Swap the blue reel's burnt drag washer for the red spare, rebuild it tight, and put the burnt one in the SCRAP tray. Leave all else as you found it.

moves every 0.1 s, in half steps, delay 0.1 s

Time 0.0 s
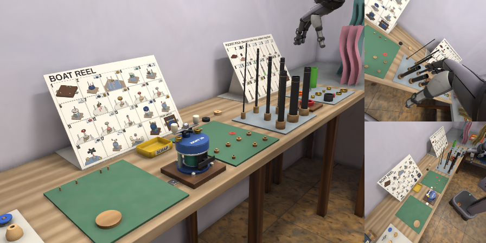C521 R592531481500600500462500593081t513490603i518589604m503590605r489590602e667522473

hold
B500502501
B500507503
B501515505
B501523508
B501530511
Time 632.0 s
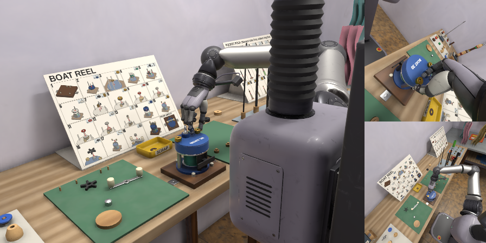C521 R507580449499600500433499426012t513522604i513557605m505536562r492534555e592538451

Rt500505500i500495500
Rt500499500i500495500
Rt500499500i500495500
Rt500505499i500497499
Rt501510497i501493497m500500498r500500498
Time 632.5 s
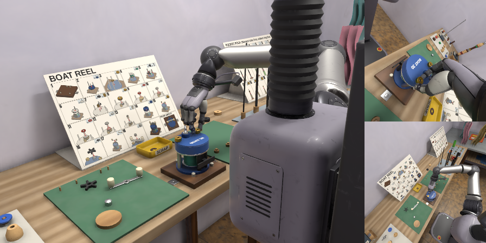C521 R507580449500600500432500426008t512523605i513552606m505536562r492534555e592537451

R502500499500504500500t501514496i502489495m500500497
R502500499500524500500t502513496i502488496r500500497
R501498497500546500500i502488496m500500497
R499498498500564500500t502512497m500500497r500500498
R499498498501570502500t503513496i502487495r500500498
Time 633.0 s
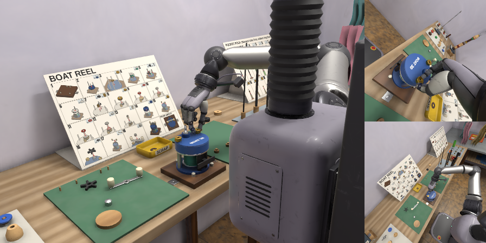C521 R507581449501600500421501439005t511526604i513551605m505536559r492534552e594538450

R499498498501572502500m500500497r500500498
R499498498500572500500r500500498
R499498498500572500500t503514496i502488496m500500497r500500498
R499498498500572500500
R499498498500572500500
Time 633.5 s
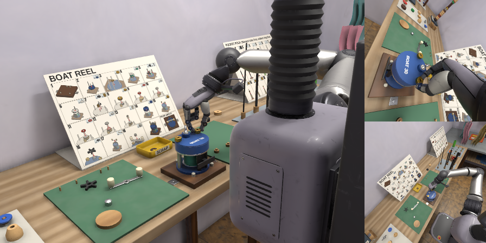C521 R507581449501600500401501489005t511526604i513550605m505536555r492534549e602543446

R498498496500572500500t504514496m500501499r500501499e504506498
R498498496500572500500
R499498498501568502500
R499498498501548502500m500501499r499501499
hold
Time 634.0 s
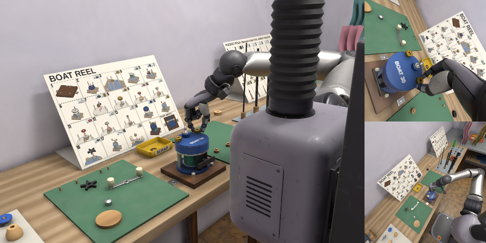C521 R507580449500600500408500540005t511526604i513551605m505537553r492535548e604543445

hold
hold
hold
R498498496499514498500
R499498498499528498500
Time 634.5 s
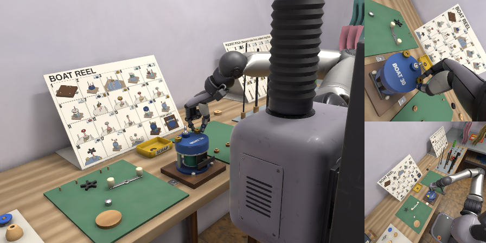C521 R507580449500600500411500546006t511526604i513551605m505538552r491535547e603542446

R498498496500538500500t506514496r500501499
R499500498500538500500
R499500498500528500500
hold
hold
